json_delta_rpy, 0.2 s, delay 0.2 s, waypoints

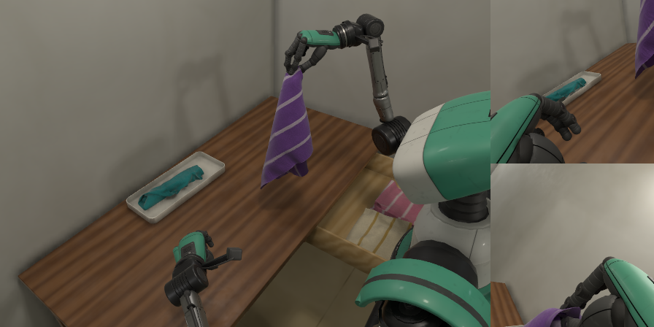R 524 -218 1274, 43 44 -79, 57 55 62, 0, tips 12 34 125, 21 46 124, 7 49 125, -10 43 56, -22 42 51. L 509 182 961, 4 -48 -88, -82 49 -30, 34, tips 15 -22 124, 24 -71 125, 7 -72 125, -10 -41 65, -22 -39 60. Base. Camera 80 603 1708, 47 -63 -62, -82 -57 -4

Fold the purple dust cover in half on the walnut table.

{"right": {"position": {"x": -5.9, "y": 5.8, "z": -0.3}, "rotation": {"roll": 0.4, "pitch": -0.2, "yaw": 6.5}, "thumb": {"thumb_x": 6.0, "thumb_y": 33.3, "thumb_z": -14.1}, "index": {"index_x": -1.1, "index_y": -10.9, "index_z": -5.3}, "middle": {"middle_x": -2.0, "middle_y": -13.1, "middle_z": -7.3}, "ring": {"ring_x": -0.1, "ring_y": 0.3, "ring_z": -0.2}, "little": {"little_x": 0.4, "little_y": 0.0, "little_z": 0.0}}, "left": {"position": {"x": 9.4, "y": -8.1, "z": 5.2}, "rotation": {"roll": -4.0, "pitch": 3.2, "yaw": 0.4}, "thumb": {"thumb_x": 0.1, "thumb_y": 0.2, "thumb_z": 0.0}, "index": {"index_x": 0.0, "index_y": -0.2, "index_z": 0.0}, "middle": {"middle_x": 0.0, "middle_y": -0.1, "middle_z": 0.0}, "ring": {"ring_x": 0.0, "ring_y": 0.0, "ring_z": -0.2}, "little": {"little_x": 0.7, "little_y": -0.1, "little_z": -0.6}}, "base": {"forward": 0.3, "left": 0.0, "turn_left": 0.0}}
